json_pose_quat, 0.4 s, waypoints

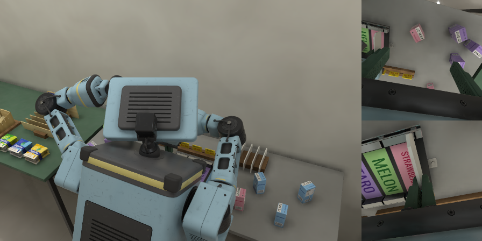R 427 108 87, 0 0 -100, -1 100 0, 3. L 326 261 272, 0 0 -100, -1 100 0, 110. Base. Camera -495 -457 1104, 70 38 -61, 44 -90 -5
{"right": {"position": [0.427, 0.108, 0.087], "rotation": [0.002, -0.003, 1.000, 0.001], "gripper": 0.003}, "left": {"position": [0.326, 0.261, 0.272], "rotation": [0.001, -0.004, 1.000, 0.001], "gripper": 0.110}, "base": [0.000, 0.000, 0.000]}

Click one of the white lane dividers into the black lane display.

{"right": {"position": [0.424, 0.112, 0.083], "rotation": [0.002, -0.003, 1.000, 0.003], "gripper": 0.000}}
